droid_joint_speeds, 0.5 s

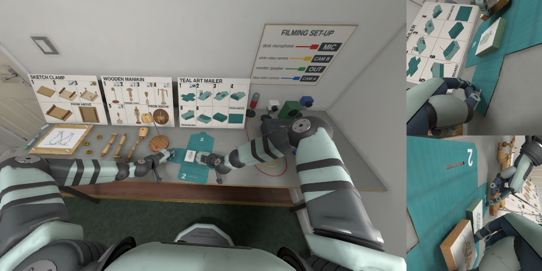R joints 100 11 39 108 -2 39 -113, 493 22 30, 63 -9 -77, 13 99 0, 30, tips 12 9 104, 12 66 105, 5 38 53, -8 36 47. L joints 89 59 41 114 -14 32 -108, 491 224 1, 34 7 -94, -79 56 -24, 0, tips 28 -66 79, 24 -92 102, 4 -34 54, -9 -32 49. Torso joints 734. Base. Camera 131 6 666, 63 3 -78, 5 -100 0

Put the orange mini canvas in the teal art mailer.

[-0.08, -0.03, -0.04, -0.08, -0.08, -0.01, -0.05, 0.81, -0.002, -0.001, 0.001, 0.000, 0.000, 0.000, 0.000, 0.000, 0.000, 0.000, 0.002, 0.000, 0.00, 0.00, 0.00, 0.00, 0.00, 0.00, 0.00, 1.00, 0.000, 0.000, 0.000, 0.000, 0.000, 0.000, 0.000, 0.000, 0.000, 0.000, 0.000, 0.000, 0.000, 0.000, 0.000, 0.000]
